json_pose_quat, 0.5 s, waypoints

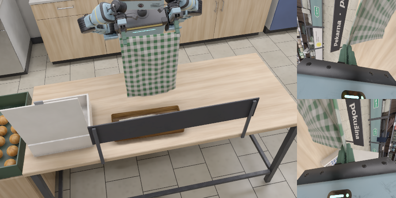R 618 -192 483, 72 -1 -69, 69 -2 72, 3. L 625 112 509, 72 -2 -70, -70 2 -72, 2. Base. Camera 1953 -321 1386, -69 13 -71, 22 98 -3
{"right": {"position": [0.618, -0.192, 0.483], "rotation": [0.278, 0.659, 0.641, 0.279], "gripper": 0.003}, "left": {"position": [0.625, 0.112, 0.509], "rotation": [0.272, -0.643, 0.660, -0.278], "gripper": 0.002}, "base": [0.000, 0.000, 0.000]}

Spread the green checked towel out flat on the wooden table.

{"right": {"position": [0.654, -0.194, 0.483], "rotation": [0.281, 0.656, 0.642, 0.281], "gripper": 0.000}, "left": {"position": [0.659, 0.111, 0.509], "rotation": [0.276, -0.641, 0.659, -0.280], "gripper": 0.000}}
